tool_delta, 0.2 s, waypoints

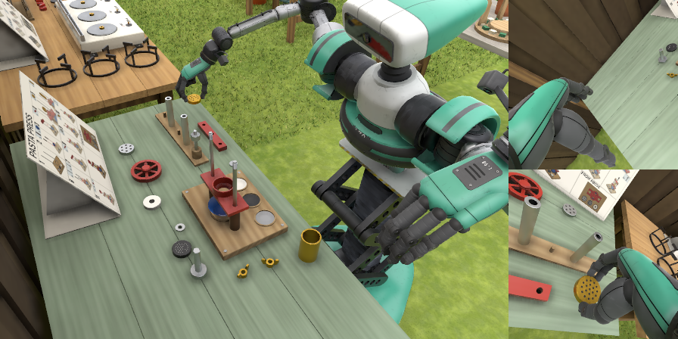R -188 736 1193, -2 100 0, -96 -2 -28, 43, tips 15 17 125, 24 75 125, 6 75 125, -10 41 57, -21 40 52. L 239 406 334, 0 100 0, 97 0 23, 96, tips 15 12 123, 21 -106 124, 4 -106 125, -13 -107 122, -28 -104 102. Base. Camera 1592, 2 67 74, 100 -3 0

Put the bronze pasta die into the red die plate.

R535506456500500491485t501515498i499492499m500493498r500500500l500500500 L500500500 B500500500
